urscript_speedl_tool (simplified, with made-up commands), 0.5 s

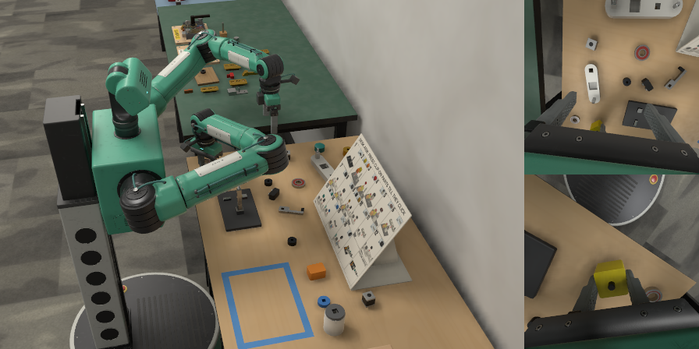R -206 1281 1750, 0 100 0, -82 0 58, 43. L 19 1097 1784, 0 100 0, 22 0 -98, 110. Base. Camera 1325, 0 60 80, 100 1 0

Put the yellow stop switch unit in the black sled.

right: speedl(in_tool([0.019, -0.139, -0.054, 0.00, 0.00, 0.56]), a=5)
right: rq_move(179)
left: speedl(in_tool([0.000, 0.001, 0.000, 0.00, 0.00, 0.00]), a=5)
left: rq_move(0)
set_base([0.000, 0.000, 0.000])
